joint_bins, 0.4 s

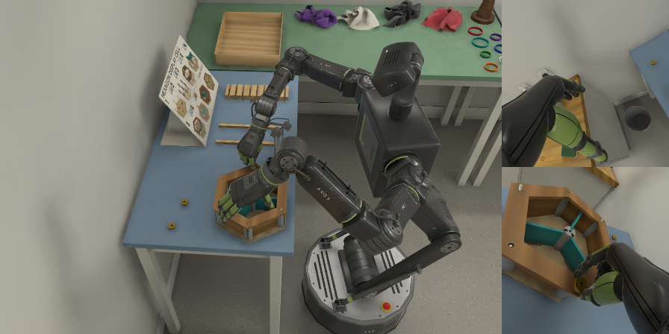R joints 89 47 -89 111 78 -54 18, 474 -94 965, 0 1 -100, 65 76 0, 3, tips 3 33 125, 28 58 126, 7 45 69, -10 42 62, -22 41 55. L joints 125 50 -81 73 87 -97 23, 523 341 1286, -1 0 -100, -100 0 1, 96, tips 15 12 123, 21 -106 124, 4 -106 125, -13 -107 122, -28 -104 102. Torso joints 406. Base. Camera 549 1027 2207, -4 -67 -75, -100 9 -3

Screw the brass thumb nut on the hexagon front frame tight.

128 128 128 128 128 128 128 0 130 129 126 126 128 127 128 128 128 128 128 128 128 128 128 128 128 128 128 128 128 128 255 128 128 128 128 128 128 128 128 128 128 128 128 128 128 128 128 128 128 128
